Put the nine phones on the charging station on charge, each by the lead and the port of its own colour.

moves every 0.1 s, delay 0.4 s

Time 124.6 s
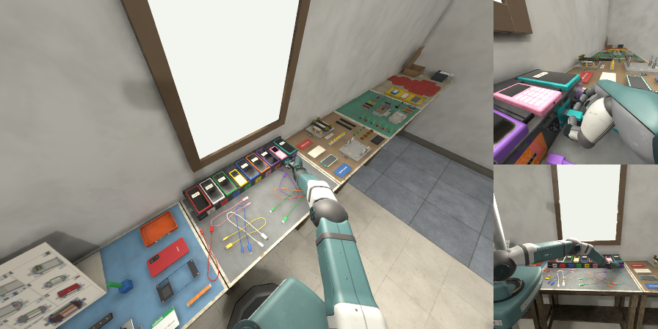C550 R570702425458570558574490566005t518532607i519558608m507545563e563619303 E552550

R496499505
R495499505
R494499506
hold
R495499505500499499500t503527481i506474480
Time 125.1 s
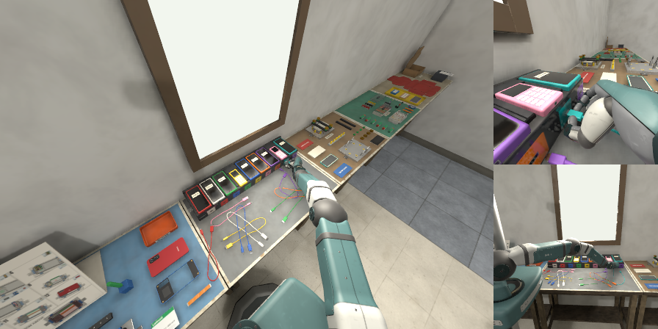C550 R569702425458570557574490566004t518533607i518558608m507545563e562620303 E552550

hold
hold
R499500500500500500500
hold
hold
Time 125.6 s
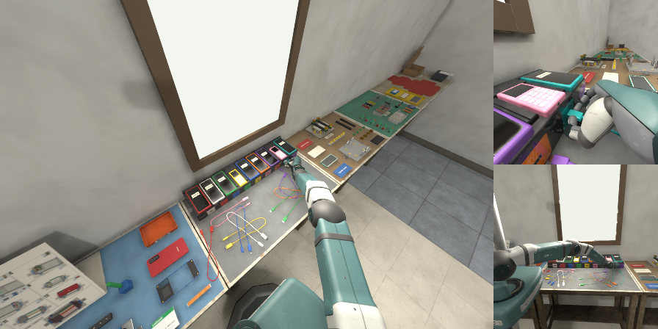C550 R568702426458570557574490567004t518533607i518559608m507545563e562621303 E552550

hold
R500500500500500500500
hold
hold
R499500500
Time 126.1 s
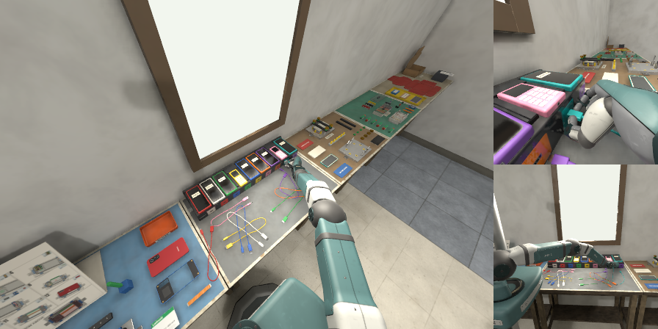C550 R569702426458570557574490566004t518533607i518559609m507545563e562621303 E552550

Rt502524485i505477483
Rt501511494i502489494
Rt500499500i500501500
Rt500497500i500503500
Rt500495501i500505500
Rt499491499i499510499m500499504
Rt499494499i499507499m500498507
Rt499498499i499504499m500498507
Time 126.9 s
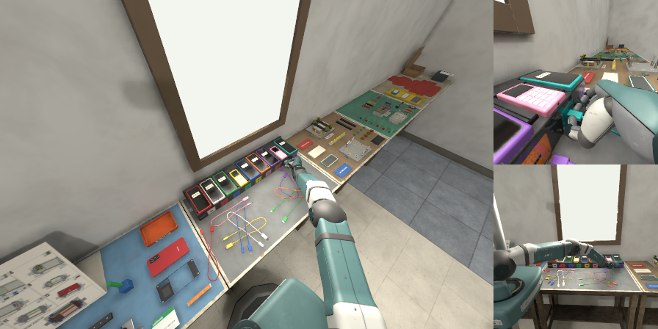C550 R569702426458570557574490566006t519532607i518560609m507545563e562620303 E552550

Rm500500506
R503497497498501501500t500502500i500499500m500501505
R506492492497502503500t500501500m499501505
R509485488496504504500
R511478485496504504500m500500501
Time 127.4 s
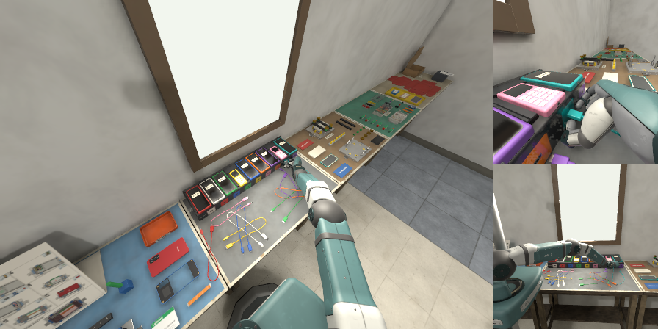C550 R569702426458570557574490566016t518525607i517568608m507543570e562620303 E552550

R509471481495501500500
R505467476494498497500
R500475472492495493500
R495489470489491491500
R492499470488489489500
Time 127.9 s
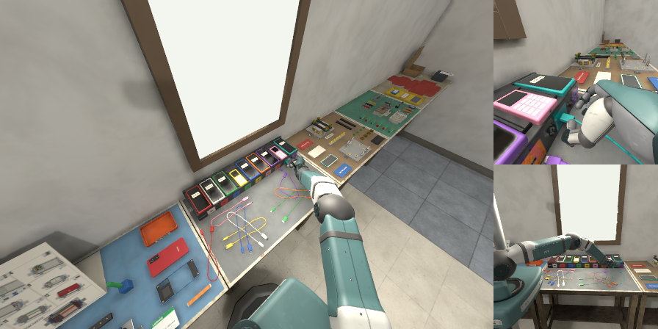C550 R573693419457572555577498563015t518526607i517568608m506543575e564604301 E552550

R491500471488488489500
R491500471489488489500
R492500473490487489500
R492500474491486489500
R492500475492486489500
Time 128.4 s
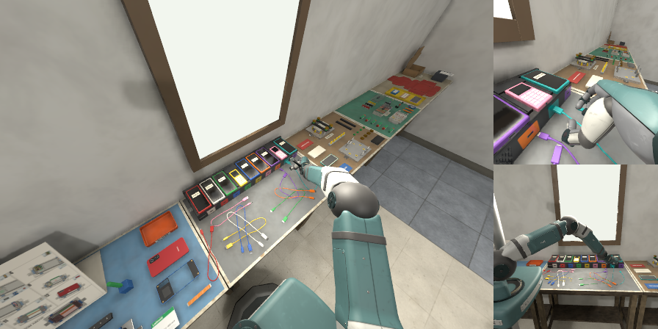C550 R571687403463586535567498574015t518526607i517568608m506543575e564585296 E552550

R492500476493486489500
R492500477494486489500
R493500478495485490500
R493500478495485489500
R493499479496485489500
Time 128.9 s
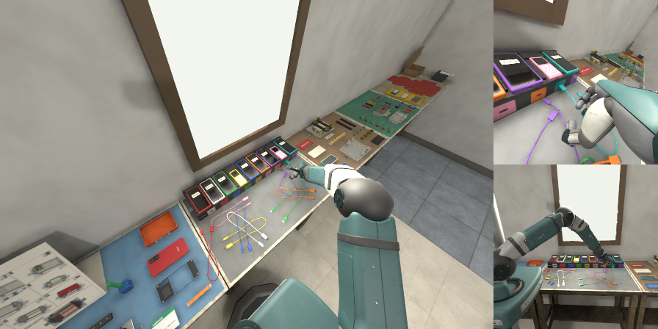C550 R568688390474595515549499587015t518526607i517568608m506543575e562577292 E552550

R493500479497485490500
R493500479497485490500
R493500479498484489500
R494500479499484489500
R494500479500485489500
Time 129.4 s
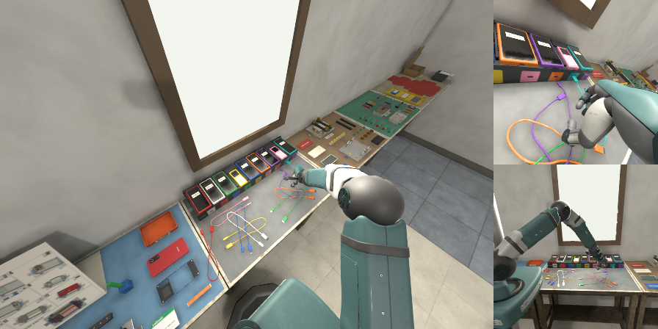C550 R565688378491600503524499597015t518526607i517568608m506543575e560570289 E552550

R493501479501485489500
R493500479501485489500
R493500478502485489500
R493500478503485489500
R493501477503485489500
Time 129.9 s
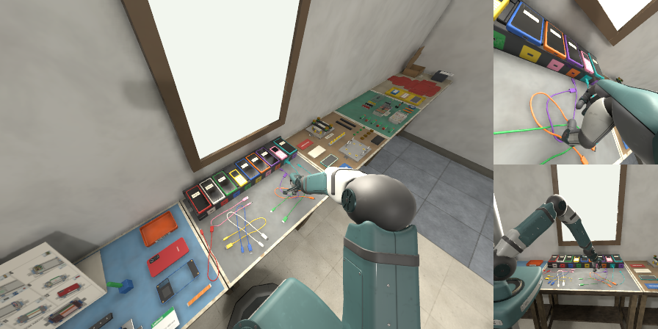C550 R563688367510599502495499600015t518526607i517568608m506543575e557564285 E552550

R493501476504486489500
R492501475505486489500
R492500474506486489500
R492500474506487489500
R492501473507487489500
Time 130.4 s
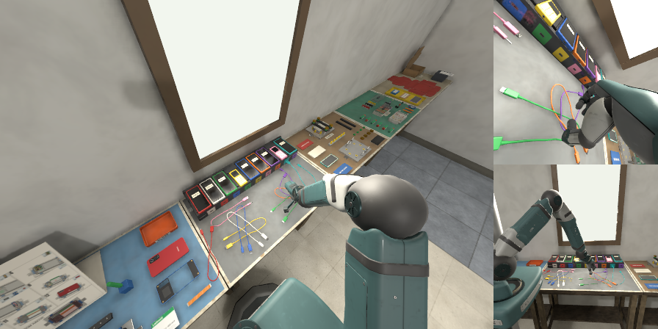C550 R560688356529595512468498595015t518526607i517568608m506543575e555560281 E552550

R492502472508487489500
R492501472509488489500
R495501480506492492500
hold
R500500499
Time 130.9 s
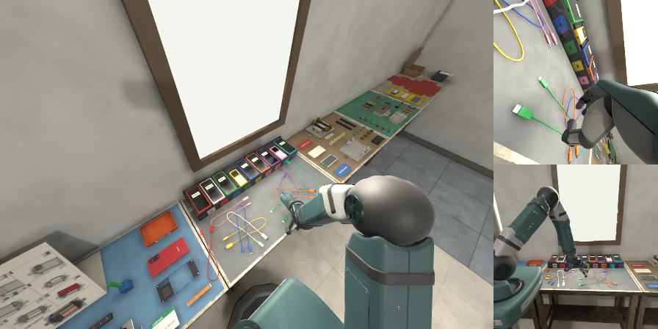C550 R556688343542585531445496584015t518526607i517568608m506543575e552558279 E552550

R500500500
R500501500
R502510502
R505521506500502500500
R507529508500502501500
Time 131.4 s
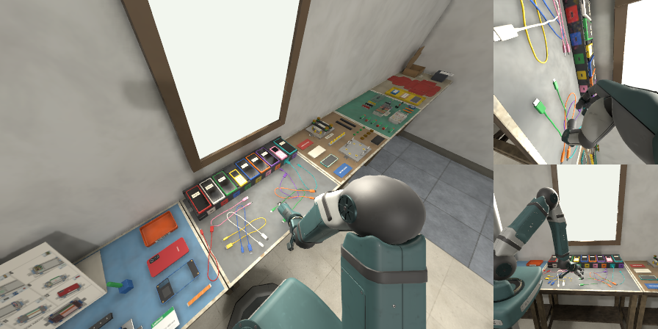C550 R554688337546579541437496578015t518526607i517567608m506543575e551558280 E552550

R508529508501502501500
R505520504
hold
R500501500500500500500
hold
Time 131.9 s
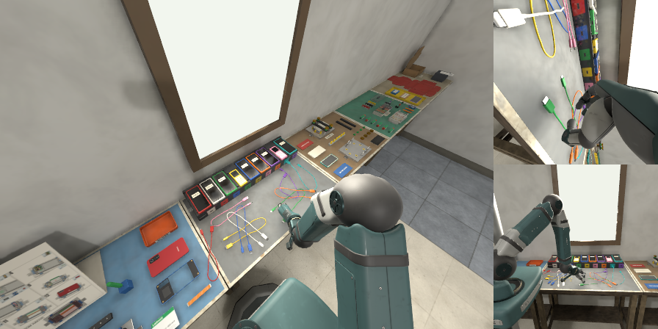C550 R557698340547579540439496579015t518526607i517568608m506543575e552568288 E552550

hold
R496499496497502504500
R491498492493504508500
R489502491492505508500
R491508492494504507500
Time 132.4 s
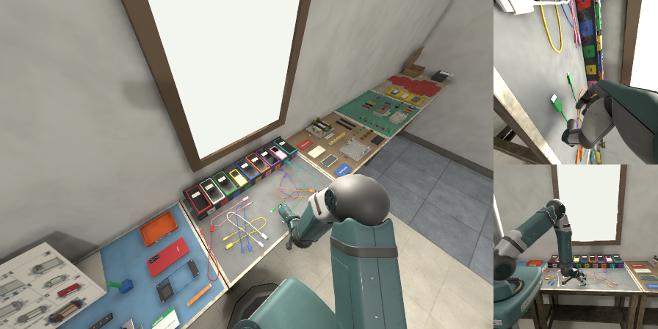C550 R557700340547579540440495580015t518526607i517567608m506543575e553570289 E552550

R495513496496503504500
R498515498
R499513499
R499508500
R500504500
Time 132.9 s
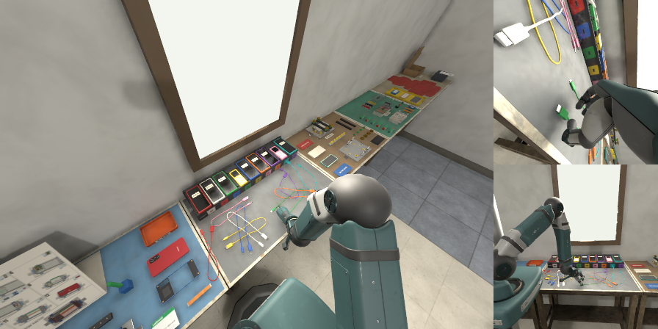C550 R553703336540587528446497584015t518526607i517567608m506543575e551569288 E552550

R500502500
hold
Ri500501500
Rt500503500i500496500
R500504500t501505500i501495500
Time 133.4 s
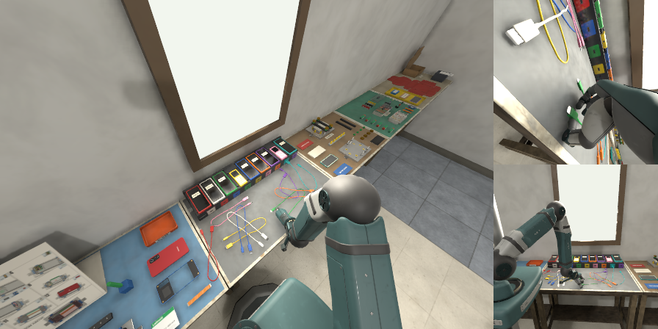C550 R553707336539588528446497584015t517526606i517568608m506543575e551572291 E552550

R500506500
R500507499500500500500i501495500
R500508498
hold
R501509498t501498501i501495501
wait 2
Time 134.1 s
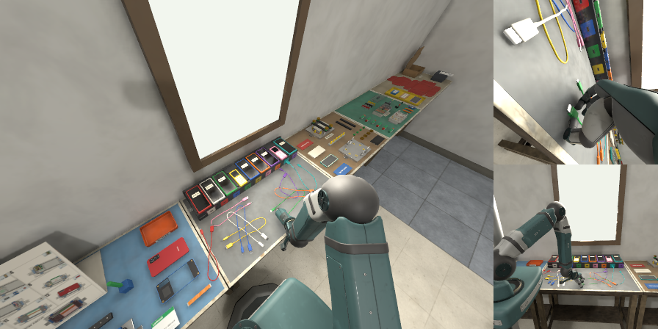C550 R552707337539587529446496584010t516529606i518565607m506543575e550573291 E552550

Rt502505499i501495498m500500499
Rt502513496i502489495m500500497
Rt503519492i503483491
Rt504517493m500500497
Rt503517493i501485493m500500497
Rt503517491i497487495m500500497
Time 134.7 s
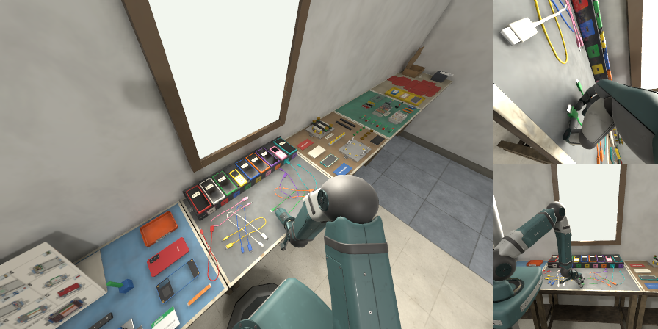C550 R552708337539588529446496584006t515531604i518560605m506543573e550573292 E552550

R501510496m500500497
Rm500500497
hold
R499501501500500500500m500500497
R500500499499500499500
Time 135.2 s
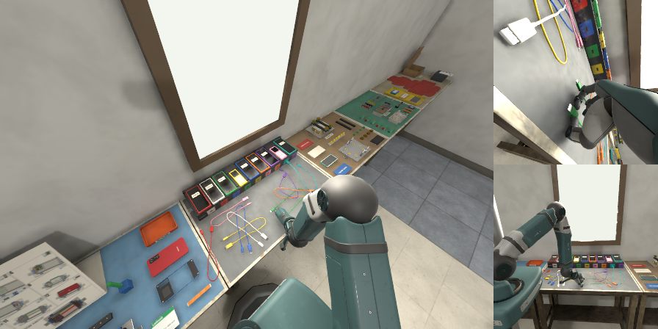C550 R552707338538588529447495584004t515533606i523558604m506543569e550573292 E552550

R504501498498499498500
R510498495496501499500m500501498
R515494495495505502500
R521491495495510505500t504514491
R525490495495514507500t503510494i495491495m500501498
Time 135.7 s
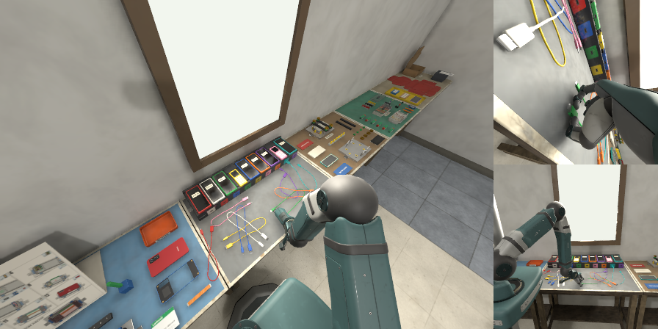C550 R552706337538588529447496584003t516534606i525559606m507543565e550572290 E552550

R527491494496516508500t503505496i495494497
R527491495496517509500t502504497i496495497
R526492495496517509500i500493496
R524493495497517509500i501493496
R523494496498517509500
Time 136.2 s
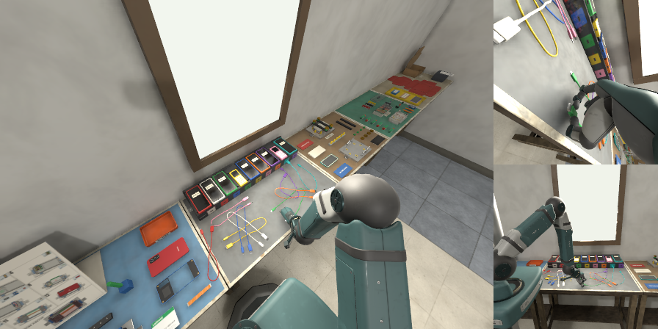C550 R561703334534593514463499593004t517534606i519560607m506545562e557566286 E552550

R522494497498517509500
R522495498499517509500t499504497m500500501
R522495499500517509500
R521496499500517509500
R520496499501517509500
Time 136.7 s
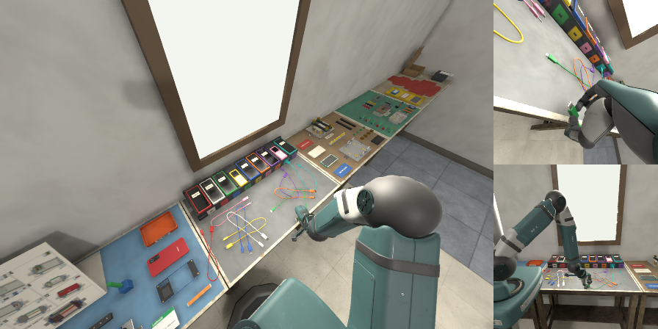C550 R572700331521598502491500600005t518533606i518560607m507545562e564561282 E552550

R520497499501517509500
R519497500502517508500t498504498
R519497501503517508500
R519497501504517508500
R519497501504517508500
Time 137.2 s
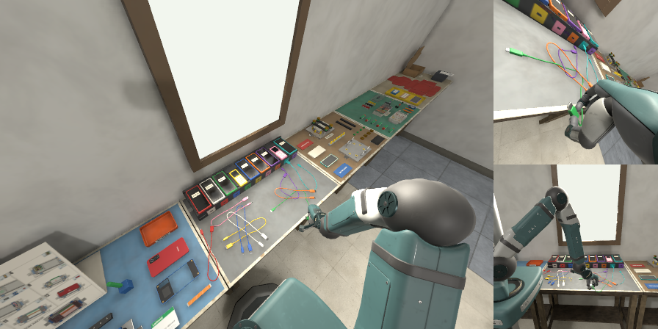C550 R581697330505600498522501598005t517533606i518560607m506545563e570560279 E552550

R520497501505517508500
R519498501506517508500
R520498501506517507500
R520497502507517507500
R521496503508517507500
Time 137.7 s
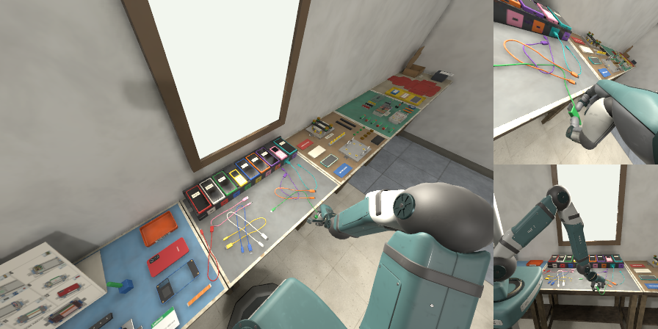C550 R591696331488599507553501585005t515533606i518560607m506545563e575560277 E552550

R522496504508516507500
R524495506509516506500
R527494510510516506500
R529493513510515506500
R531492518511514505500
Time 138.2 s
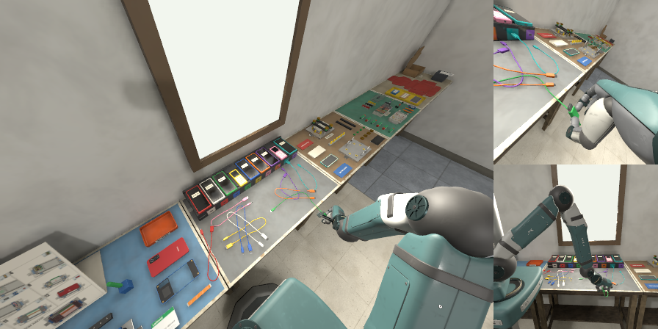C550 R600694333480595523574500567005t515533606i518560607m506545563e580561276 E552550

R534490522512514505500
R536488525512513505500
R536488527512512504500i502492495
R536487528511510503500t500505497
R536487527509509502500i502491495
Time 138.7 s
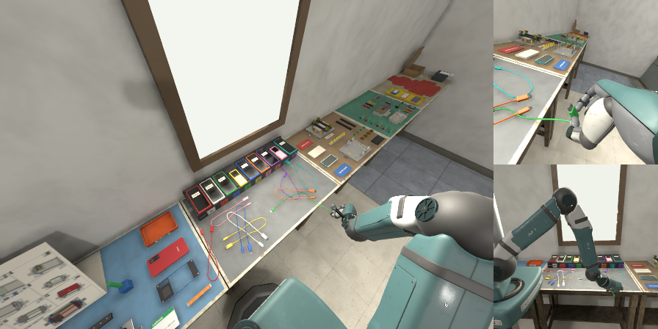C550 R616690343479585548590498543005t515533606i518560607m506545563e586565276 E552550

R537486527507507502500t500504498i501493496
R537485526506506501500t500505497i501492495
R537484526504505500500t501507496i502490493
R536484525t501509495i502488492
R536483526501503500500t501507496i502490493
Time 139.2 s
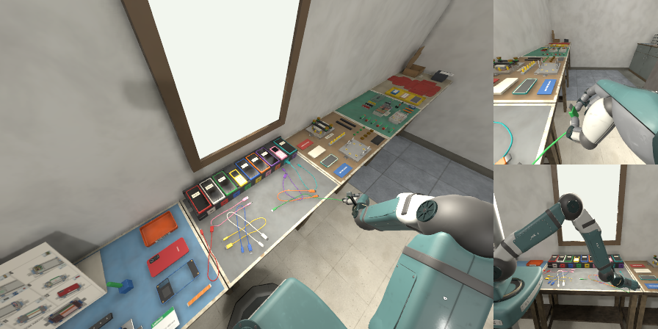C550 R632683356483575564596498527005t514533606i519560606m506545563e591570277 E552550

R536483526t501509496i502488493
R536483525500502499500t501511494i502486491
R536483525500502499500t501513493
R536482526500502500500i498488492
R536483526500502500500t502515492i498485491
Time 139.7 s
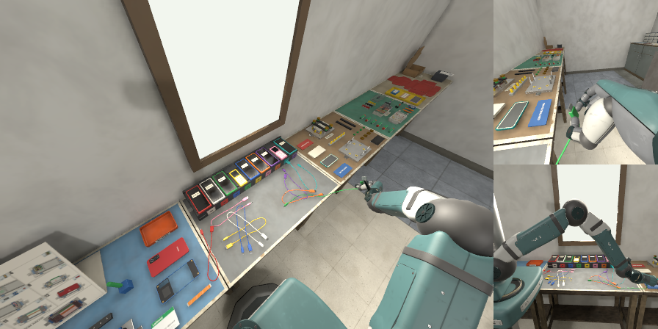C550 R651675371487572569598498520005t514533606i520560606m506545563e596576278 E552550

R537482525501502500500t503516492i500484490
R536480524501502499500i503482488
R530473520
R523465515500501499500
R516456508501501500500t504515492
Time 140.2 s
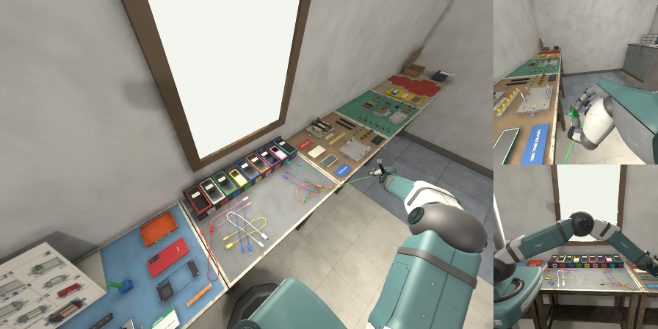C550 R671665386489572568599498517004t512533607i520559607m506545563e601589281 E552550

R510454502501501500500
R504467500t503512494i502485490
R501485500t503508496i501489493m500500499
Rt504506497i501491495
R501501500
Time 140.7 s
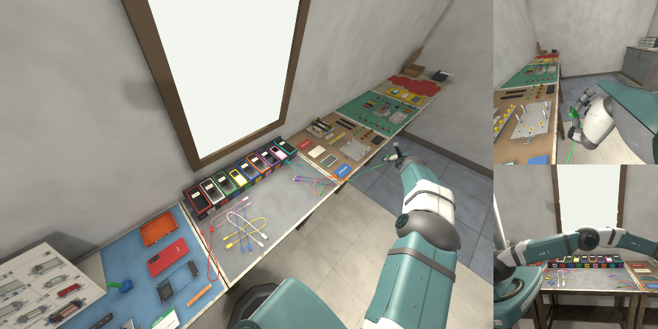C550 R682647393491572569599498515004t512533607i519559607m506545563e604596282 E552550

hold
hold
hold
hold
hold
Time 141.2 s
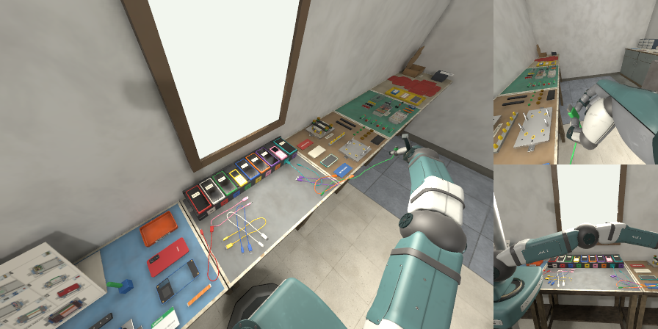C550 R683643393491572569599498515005t514532607i519559607m507545562e604595282 E552550

hold
hold
R485495505500498500500
R470491510500496500500
R462487512501496500500t501509495m500500501
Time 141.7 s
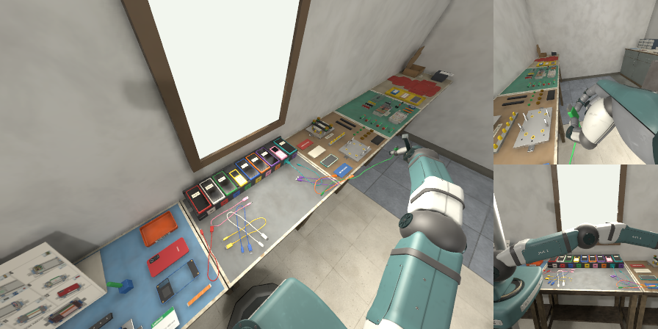C550 R683643393491572569599498515005t515532607i519559607m507545562e604595282 E552550

R462489512501496501500t501508496
R463489513500495501500
R463489513500495500500
R461488513500495500500
R462488511500495500500
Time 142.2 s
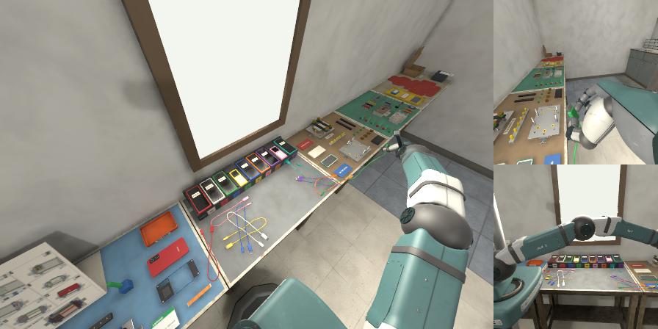C550 R669639397487571569598498520005t514532607i519559607m506545562e598586282 E552550

R462487510500495500500
R462486508500495500500
R461486506500495501500
R461485503500495501500
R462484501500495500500
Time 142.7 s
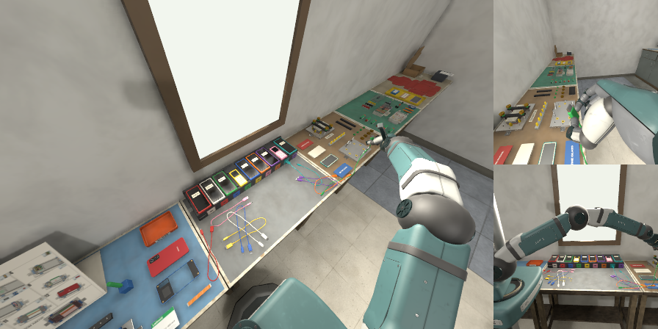C550 R648633404480571568595498530005t514532607i519559607m506545563e590577283 E552550

R462482500500495500500
R463482498500495500500
R462482498500495500500
R463482497500495500500
R462483497499495500500
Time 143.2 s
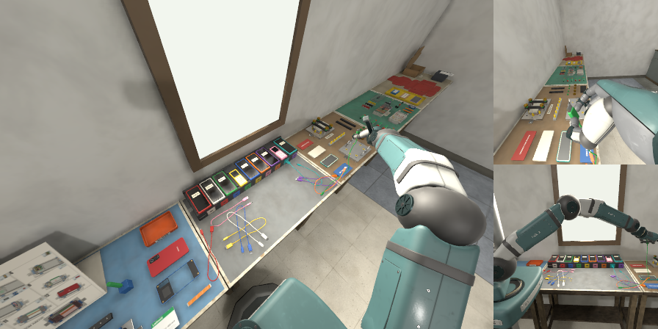C550 R628624405474570566592498538005t514532607i519559607m506545563e581566280 E552550

R462484496499495501500
R462484495500495501500
R462485493500495500500
R462486491500495500500
R462488489500495500500
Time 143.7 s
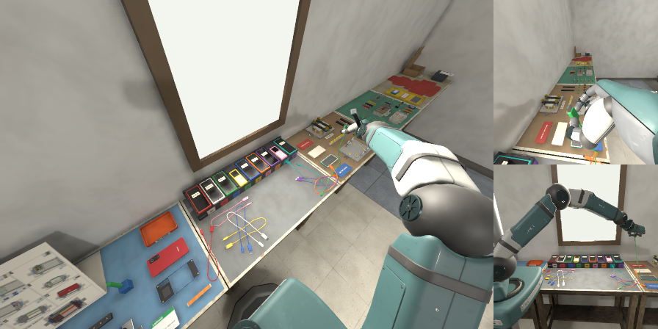C550 R609616403469571563589498546005t514532607i519559607m506545563e573557275 E552550

R462489488500495500500
R462490487499495500500
R462491486499495500500
R462491485500494500500
R462491485500494500500
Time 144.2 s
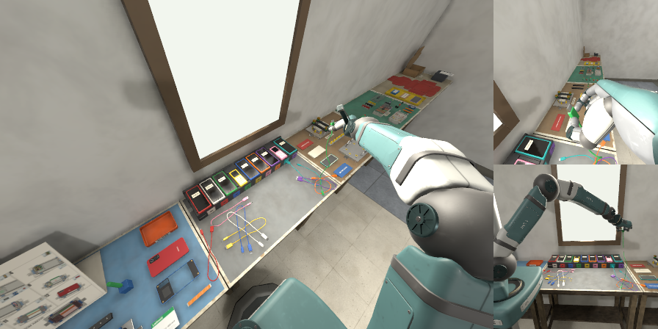C550 R589609397463570561584498554005t514532607i519559607m506545563e565549267 E552550

R462491485500494500500
R464491486499495500500
R477494491499497501500
hold
R498501501500499500500
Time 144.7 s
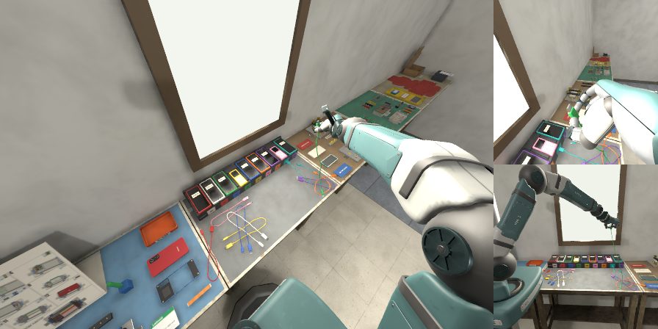C550 R570604389457571557579498562005t514532607i519559607m506545563e559542258 E552550

R499500501
hold
hold
hold
hold
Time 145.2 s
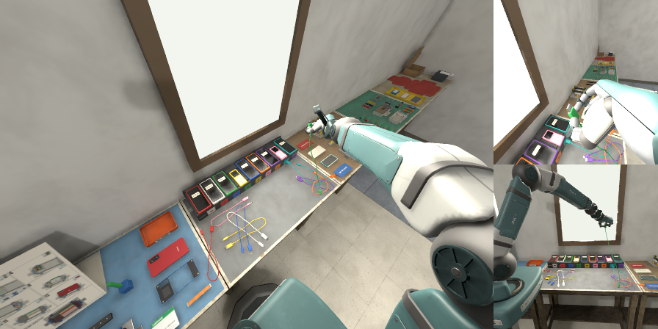C550 R566603388456571555577498564005t514532607i519559607m506545563e557541256 E552550

hold
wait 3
R517495495500503500500
R533489490500506500500
R541484488500507501500
R540483488500507500500
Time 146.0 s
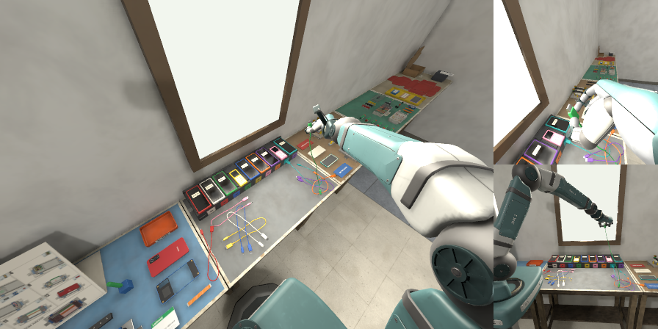C550 R566603388456571555577498563005t514532607i519559607m506545563e557541256 E552550

R537478489500507500500
R533472490500506500500
R526465491500505500500
R519460493500503500500
R514458494500502500500
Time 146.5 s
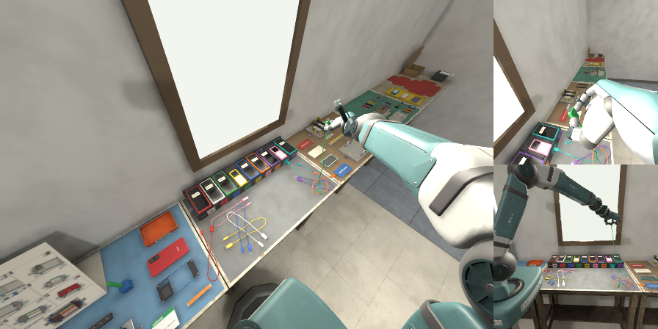C550 R586594382463570561585499553005t514532607i519559607m506545563e560538251 E552550

R511460495500502500500
R507474497
R503490499
hold
hold
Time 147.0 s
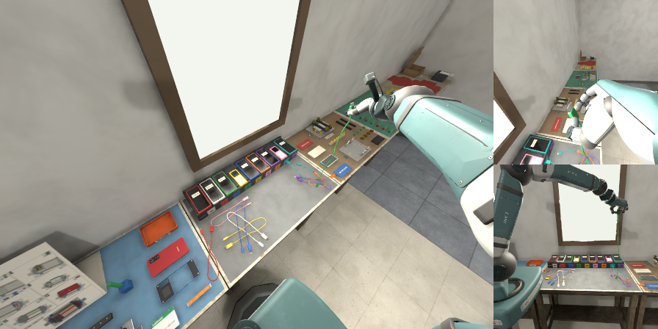C550 R594576379466571562587499549005t514532607i519559607m506545563e561537246 E552550

hold
hold
hold
hold
hold
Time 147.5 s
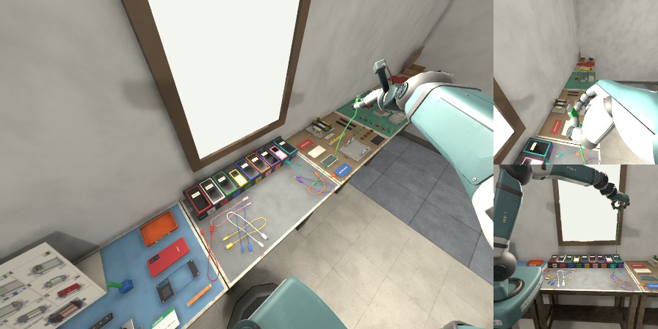C550 R594573379466570562587499549005t514532607i519559607m506545563e561537246 E552550

hold
hold
hold
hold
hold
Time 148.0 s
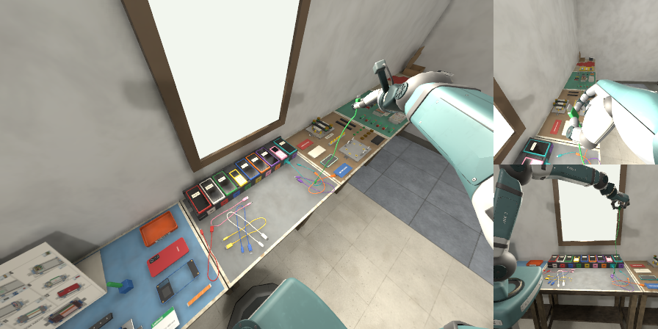C550 R594573379466570562587499549005t514532607i519559607m506545563e561537246 E552550

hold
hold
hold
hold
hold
